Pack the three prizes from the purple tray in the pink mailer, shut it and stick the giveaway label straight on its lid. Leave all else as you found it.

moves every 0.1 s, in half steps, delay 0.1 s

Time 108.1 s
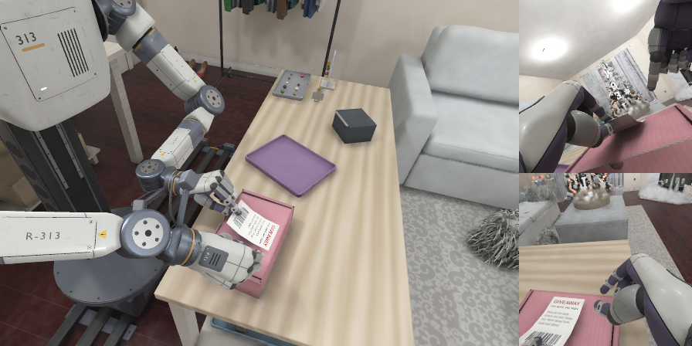C543 R507627334536574557586498448004t515533624i516560625m506543574r490540566l478539559e399559291 L498634363579553468447584508000t515459623i517449625m507455563r490457556l478458551e467623461

Lt503488495
hold
hold
R509508523
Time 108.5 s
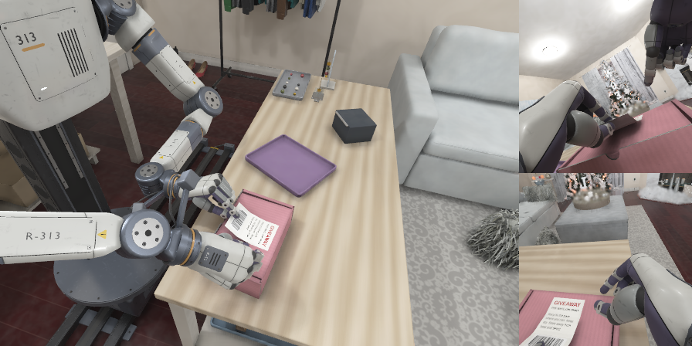C543 R507627334536574557586498448004t515533624i516560625m506543574r490540566l478539559e399559291 L497636363579553468447584508000t515459623i517449625m507455563r490457556l478458551e466623461

R517518549
R522524563
R524522561
R524524559
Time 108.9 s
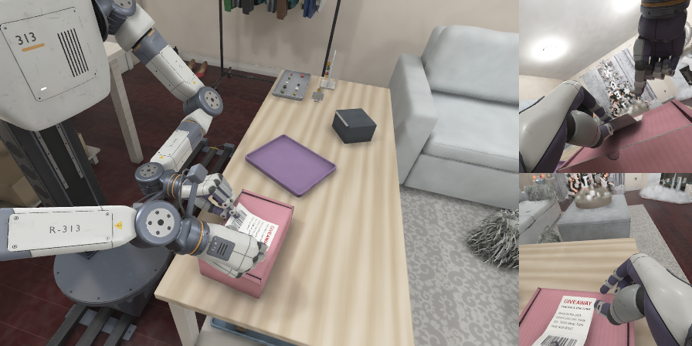C543 R510630342536574557586498448004t515533624i516560625m506543574r490540566l478539559e403565293 L497636363579553468447584508000t515459623i517449625m507455563r490457556l478458551e466623461

R521528557500502500500e534534526
R515536543
R510542527
R503542512
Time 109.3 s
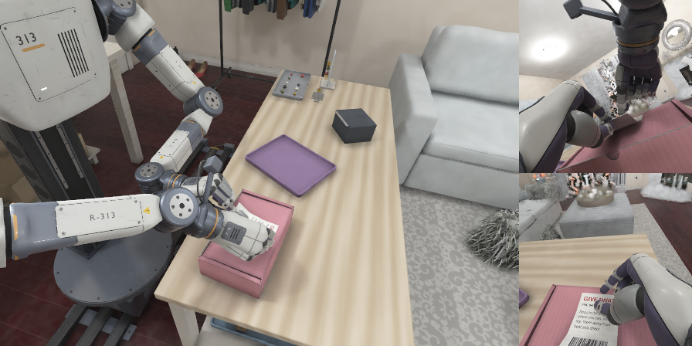C543 R514636353536574556585498448004t515533624i516560625m506543574r490540566l478539559e410572298 L497636363579553468447584508000t515459623i517449625m507455563r490457556l478458551e466624461

R502532502
R500520500
hold
Rt497500500
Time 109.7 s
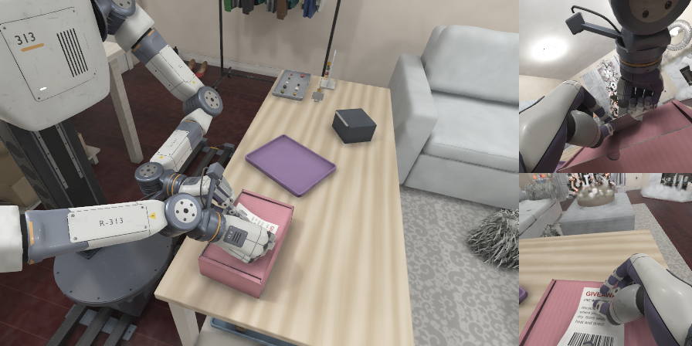C543 R515641354537574556585497448004t517533624i516560625m506543574r490540566l478539559e410577300 L497636363579553468447584508000t516459623i517449625m507455563r490457556l478458551e466624461

hold
Rt496500500i499502501
L502500500t501494498i501506498
Ri499503501 Lt500499500i500501500
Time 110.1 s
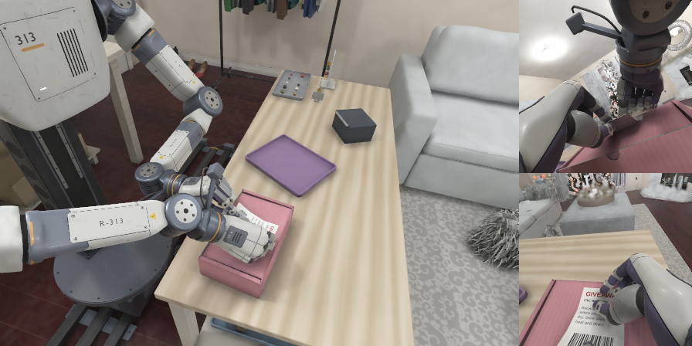C543 R515641354537574556585497448004t517533624i516559625m506543574r490540566l478539559e410577300 L497636363579553468447584508000t516459623i517449625m507455563r490457556l478458551e466624461

Rt495500500 Lt500502500i500498500
Lt500504500i499496500
Ri499504501 Lt500511500i498487499m500500502r500501502l500501501
Rt494500500 Lt500514501i498487500m500503504r500501504l501502505
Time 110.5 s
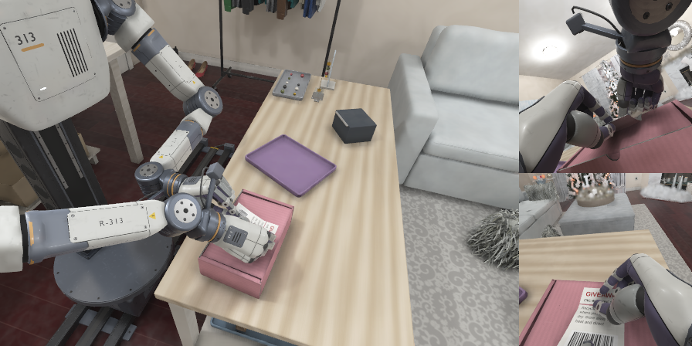C543 R515641354538574556585497448004t517533625i516559625m506543574r490540566l478539559e410577300 L497636363579553468447584508000t515461623i516447625m507455563r490457556l478458551e466624461

Lt500514500i499490500m500501505l500501503
Rt494500499 Lt501511500m500501507r500501506l501501506
Ri499505501 Ll500501504
Rt493500499 Lt501504500m500500505r500501505
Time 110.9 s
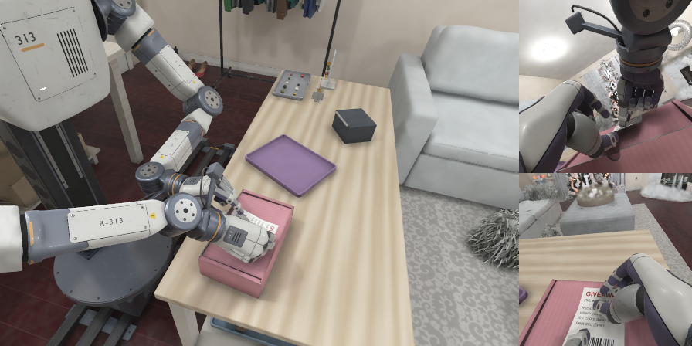C543 R515640354537574556585497448004t517533625i516560625m506543574r490540566l478539559e410577300 L497636363579553468447584508016t515476624i515434625m507456568r490459561l478460555e466624461

L492500500t501501500r500500502l500500502
R498518500 L484500505m500500502r500500502l501500501
L474500508t500499500m499500502
R498518500498500502500t493500500 L469498510t500499500e496502504
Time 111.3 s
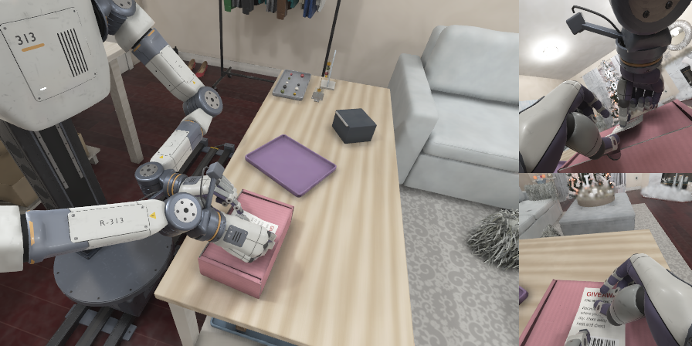C543 R515640354537574557585497448004t516533624i516560625m506543574r490540566l478539559e410577300 L497636363579552469447585507018t516478624i515434625m507457573r490459565l478460559e466624461

L475496512t500494500m500500501
R500518498 L479498509
L482500507
hold
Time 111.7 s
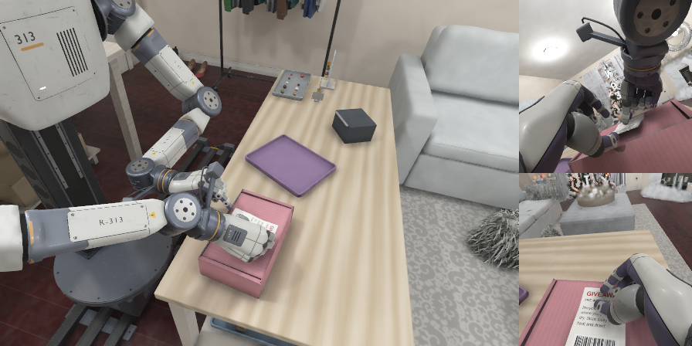C543 R515640355537574556585497448004t516534624i516561626m506543574r490540566l478539559e410577300 L490635366579553468447584508014t516474624i515434625m506457574r490459566l479461559e465625462

hold
Rt492498500
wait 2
Ri499503500
L504504498
Rt492497500
hold
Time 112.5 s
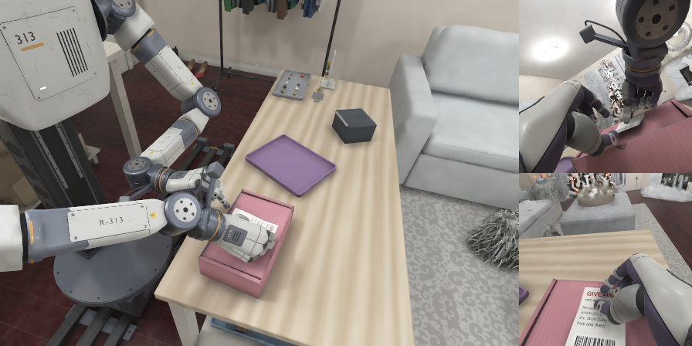C543 R515640355537574556585497448004t516534624i515561625m506543574r490540566l478539559e410577300 L489635366579553468447584508013t516473624i515434625m507457574r490459566l479461559e464625462

Rt491497500
hold
hold
R500500500t491490499i498508500 L506496526498508502500t499503500i500497500
R494480502t491489499i498509500 L511488553496518502500
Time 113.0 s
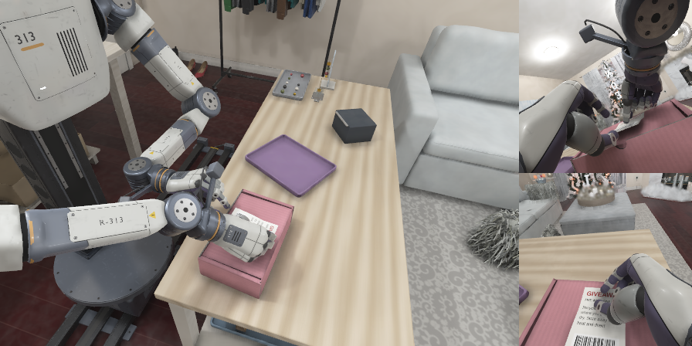C543 R515640355537574557585497448004t516534624i515562625m506543574r490540566l478539559e410577300 L489635366579553468447584508013t516473624i515434625m507457574r490459566l479461559e464625462

R475464512t492488499i499506500e485472483 L516482573494522504500e535464608
R451460521t500495500i500499500e475476477 L515476577492524504500e533452612
R439486522t506502501 L517476579492526502500e527442619
R445518519t507504501 L523476577494526502500e517436619
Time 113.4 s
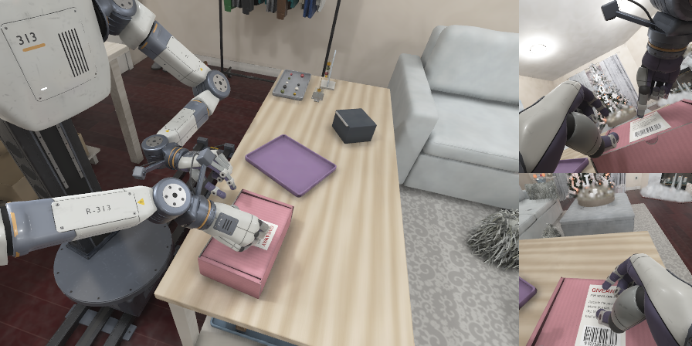C543 R508634357537574556585497448019t508522623i515569625m506543574r490540566l478539559e408573297 L492631380571553454446583513017t515476624i515431625m507457574r490459566l479461559e470619481

R469540514t505504501 L527478575494524502500e509430614
R490542507 L529478574492524504500e501424610
R498528502t501501500i500499500 L527480577492526504500e490418609
L524480571494524504500e484422597
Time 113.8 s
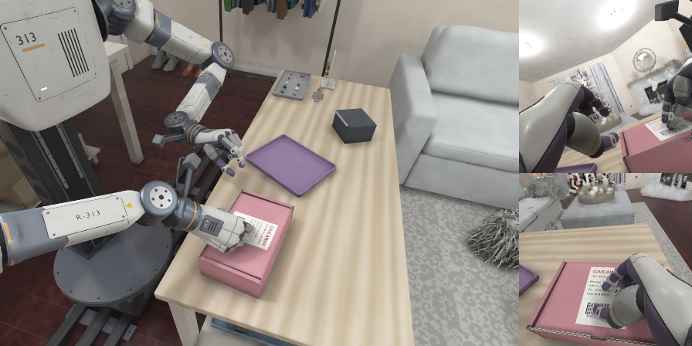C543 R503640359537574556585497448014t514527625i515567625m506543574r490540566l478539559e404579296 L496627393562552441447583518017t515476624i515431625m507457574r490459566l479461559e472605505

R500500502i500499500 L517488545496516502500e487448559
R502490508t499500500 L507496518
R509490521
R514496533
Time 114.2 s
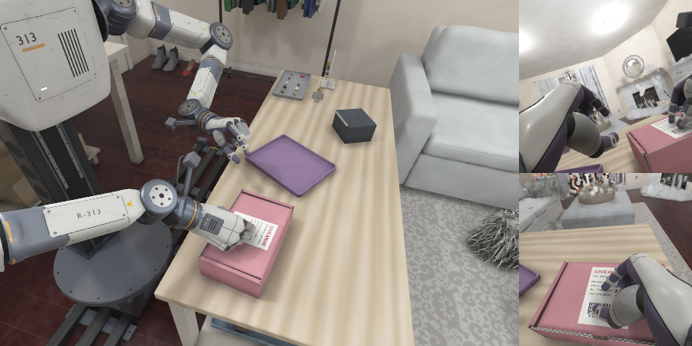C543 R503640361537574556585497448013t515527624i515567625m506543574r490540566l478539559e404579296 L499624403553552433448582522017t515476624i515431625m507457574r490459566l479461559e470594519

R512508529
R507516514
R502514502
R500508500
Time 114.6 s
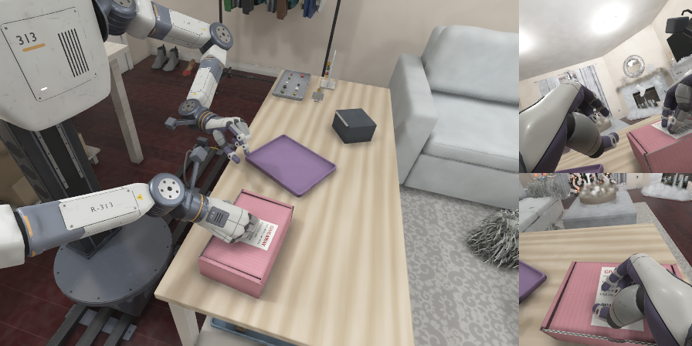C543 R505641365537574556585497448013t516527624i515566625m506543574r490540566l478539559e407581299 L499624403553551433448582521017t515476624i515431625m507457574r490459566l479461559e470594519

R504498500
R512490495
R535488486
R551494479e531476516
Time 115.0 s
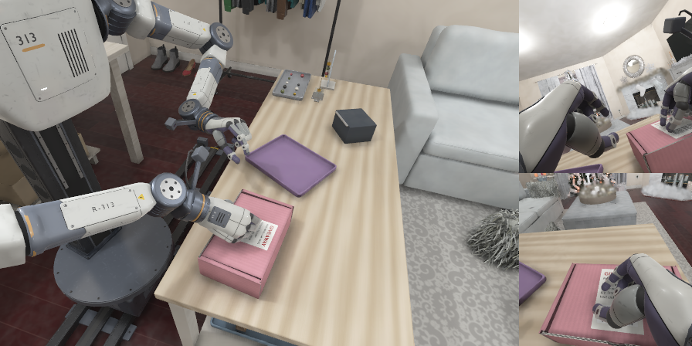C543 R507640365537574556585498448013t515527624i515566625m506543574r490540566l478539559e408580299 L499624403553551433448582521017t515476624i515431625m507457574r490459566l479461559e470594519

R543506483e527486516
R521514491e515500511
R504516498e500514504
R500508498 L500500498
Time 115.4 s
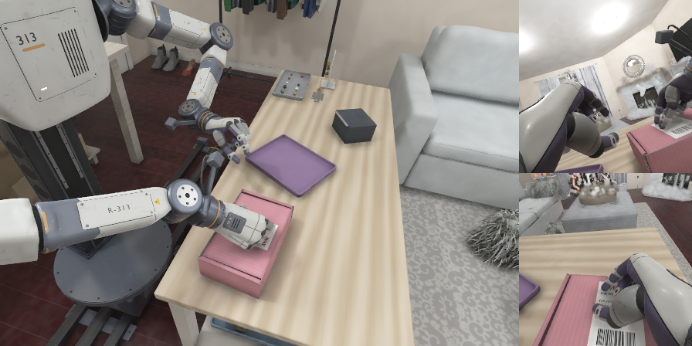C543 R514641362537574556585497448013t516527624i515565625m506543574r490540566l478539559e412578302 L499624403554551433448582521017t515476624i515431625m507457574r490459566l479461559e470594519

R498500494
R495490482
R481488453
R472494432
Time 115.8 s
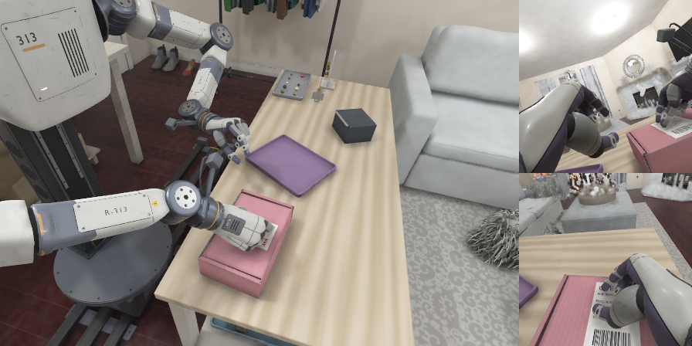C543 R513640360536574556585498448013t515527624i515566625m506543574r490540566l478539559e411577301 L499624403553551433448582521017t515476624i515431625m507457574r490459566l479461559e470594518

R475508443
R488516473e485498491 L500500500
R498516494
hold
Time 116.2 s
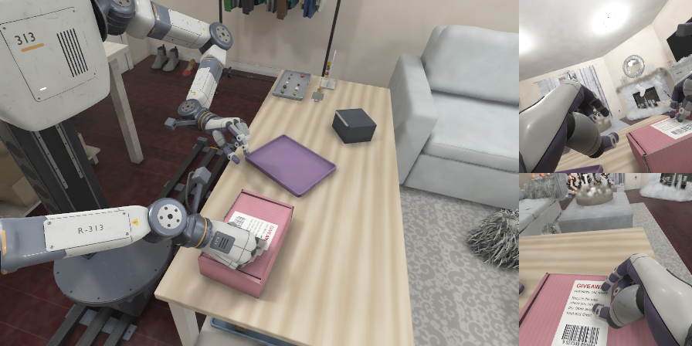C543 R509640350537574556585497448013t516527624i515565625m506543574r490540566l478539559e405576296 L499624403554551433448583521017t515476624i515431625m507457574r490459566l479461559e470594518

R496500500
R488490505
R467490514
R449496521
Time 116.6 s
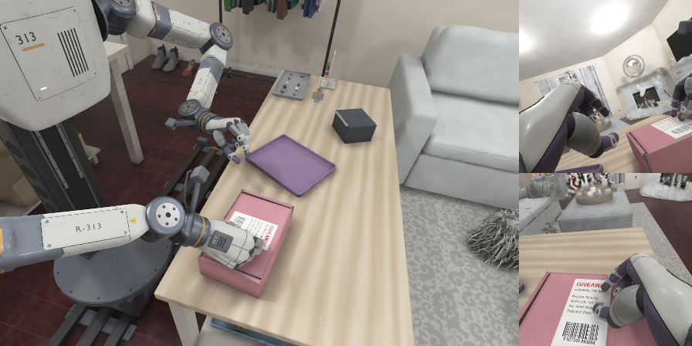C543 R507640351537574556585497448012t515527624i515566625m506543574r490540566l478539559e404575296 L499624403553551433448582521017t515476624i515431625m507457574r490459566l479461559e470594518

R457510519
R479516509
R496516502
R500506500
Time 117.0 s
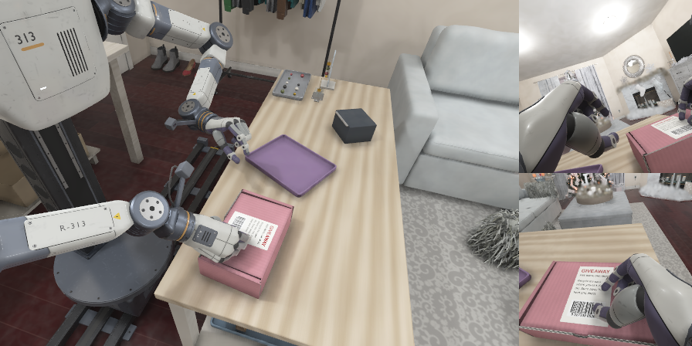C543 R500641354537574556585497448012t516528624i515566625m506543574r490540566l478539559e399578293 L499624403553551433448582521017t515476624i515431625m507457574r490459566l479461559e470594518

R498490500
R498468496
R497444478502500500500e487450483
R490436459504500498500e470444476
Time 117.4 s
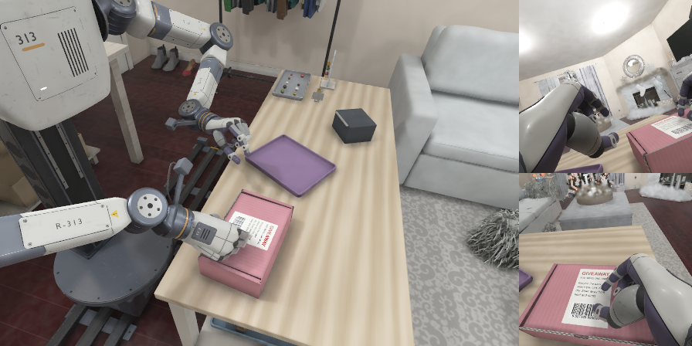C543 R500637353537574556585498448012t515528624i515566625m506543574r490540566l478539559e398577293 L499624403553551433448582521017t515476624i515431625m507457574r490459566l479461559e470594518

R484444435508502498500e454450473
R479458419510502497500e444458473
R479466409510504495500e440462476
R479466409510504495500
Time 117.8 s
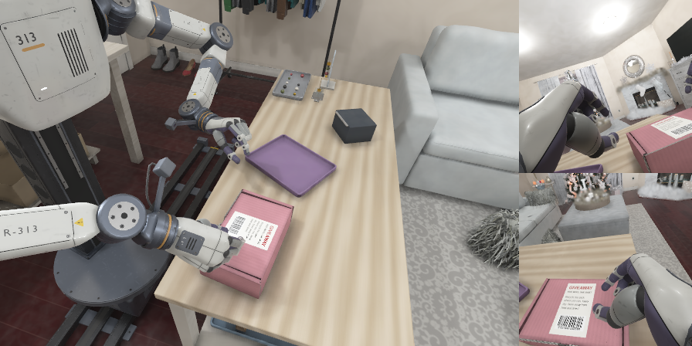C543 R497626339539570559584499446012t515528624i515566625m506543574r490540566l478539559e390567288 L499624403553551433448582521017t515476624i515431625m507457574r490459566l479461559e470594519

R479464411512504495500
R479466417510502495500
R485480445506502498500
hold
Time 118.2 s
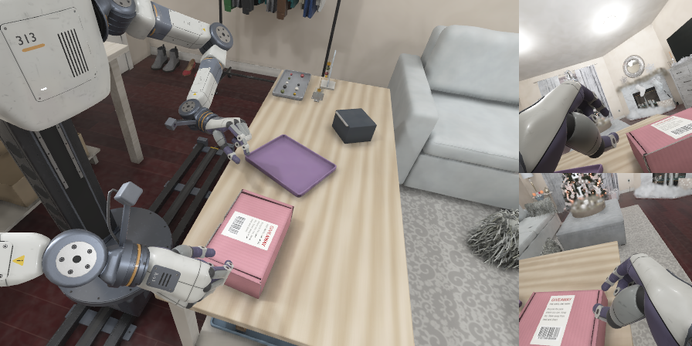C543 R492619322543565563583499444012t515528624i515566625m506543574r490540566l478539559e379558284 L499624403553551433448582521017t515476624i515431625m507457574r490459566l479461559e470594519

hold
R502500502
hold
hold
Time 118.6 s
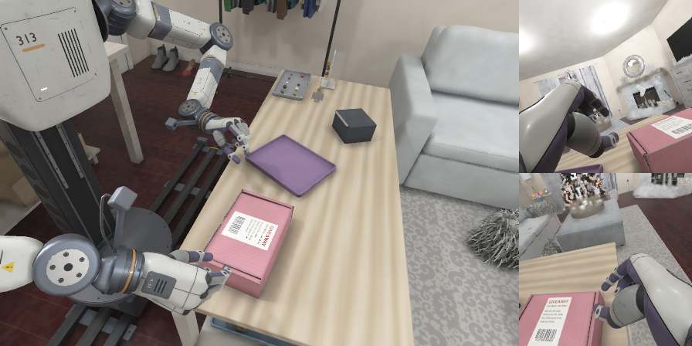C543 R492619321543565563583500444012t515528624i515566625m506543574r490540566l478539559e378556284 L499624403553551433448582521017t515476624i515431625m507457574r490459566l479461559e470594519

hold
hold
L500498500
L498496500
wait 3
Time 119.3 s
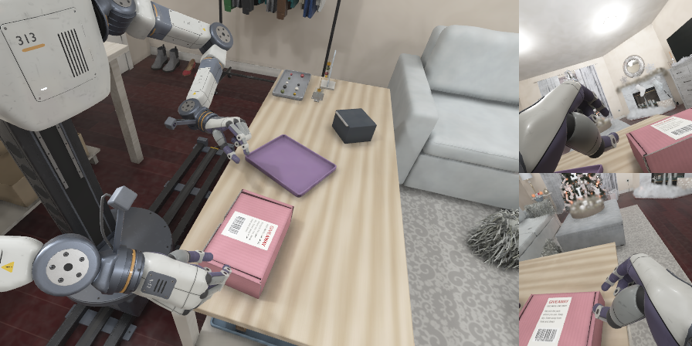C543 R492619321543565563583500444012t515528624i515566625m506543574r490540566l478539559e378556284 L499624403553551433448582521017t515476624i515431625m507457574r490459566l479461559e470594519

hold
hold
hold
hold
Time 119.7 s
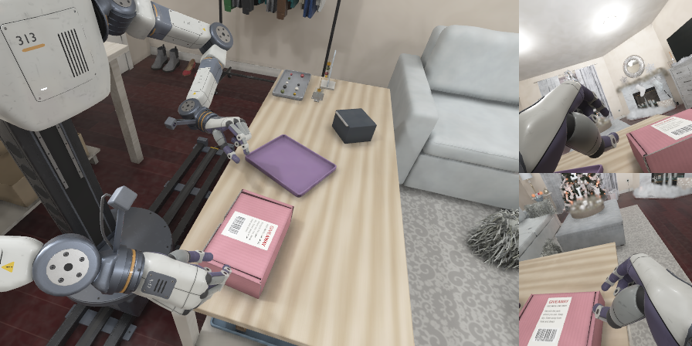C543 R492619321543565563583500444012t515528624i515566625m506543574r490540566l478539559e378556284 L499624403553551433448582521017t515476624i515431625m507457574r490459566l479461559e470594519

hold
hold
hold
hold
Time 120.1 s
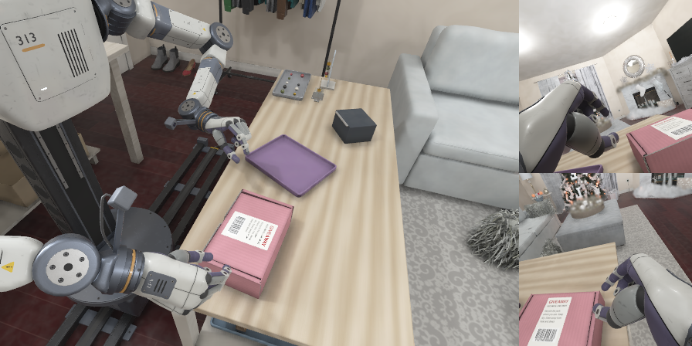C543 R492619321543565563583500444012t515528624i515566625m506543574r490540566l478539559e378556284 L499624403553551433448582521017t515476624i515431625m507457574r490459566l479461559e470594519

done
